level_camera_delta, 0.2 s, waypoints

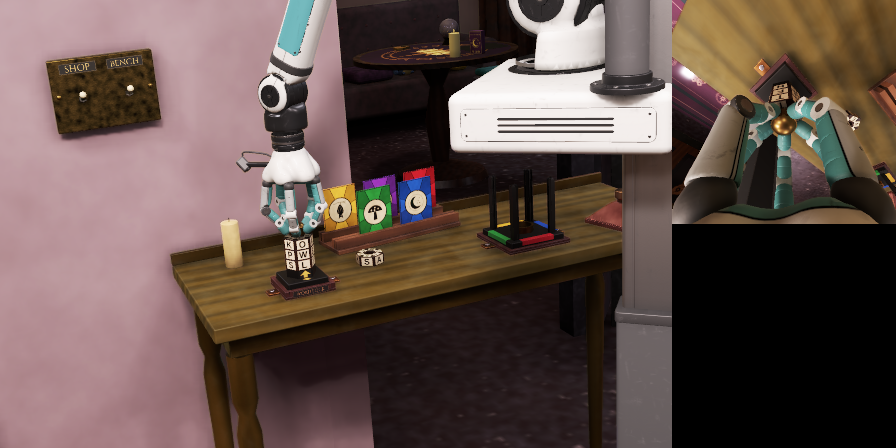R -118 510 1661, 0 100 0, 97 0 23, 26, tips 0 -21 146, 19 -6 145, 13 17 145, -11 17 145, -20 -6 146. Base. Camera 632, -3 29 96, 100 9 0

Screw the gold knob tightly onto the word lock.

R501499500500573500486t500509495i487504493m491489493r506490494l515505492 B500500500
